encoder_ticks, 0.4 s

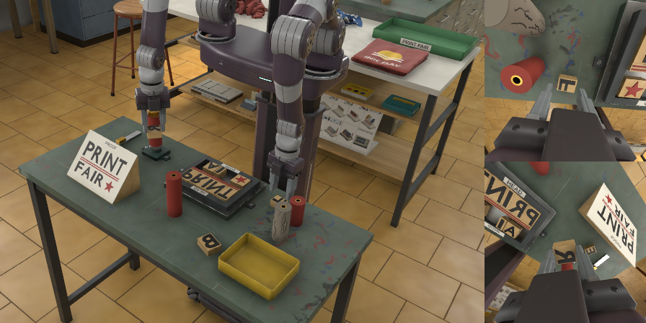R joints -4 23 42 102 -3 13 -44, 376 -167 182, 0 -1 -100, 78 -63 1, 41. L joints 10 43 51 108 -1 -23 -14, 252 223 63, 1 -1 -100, -9 -100 1, 49. Torso joints 837. Base. Camera 1273 764 937, -69 -46 -56, -59 81 5
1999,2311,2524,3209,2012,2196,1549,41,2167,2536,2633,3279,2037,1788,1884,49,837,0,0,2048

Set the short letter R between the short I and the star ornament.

1734,2390,2561,3214,2035,2077,1508,31,2166,2538,2633,3277,2049,1788,1876,49,837,0,0,2048
